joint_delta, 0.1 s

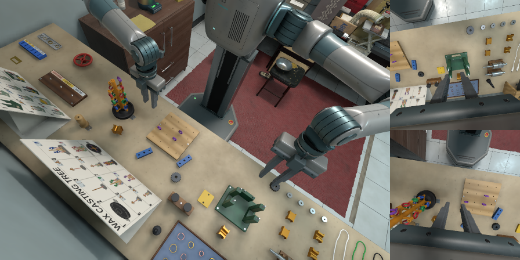R joints 97 27 -98 108 -88 83 -100, 578 -79 1014, 3 0 -100, 0 100 0, 35. L joints 107 70 -96 108 -91 86 -142, 606 455 1120, 26 0 -97, 0 100 0, 35. Torso joints 757. Base. Camera 906 287 1696, -44 -18 -88, -58 81 12

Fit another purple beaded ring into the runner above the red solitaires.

R442430478433443462511500 B500500500
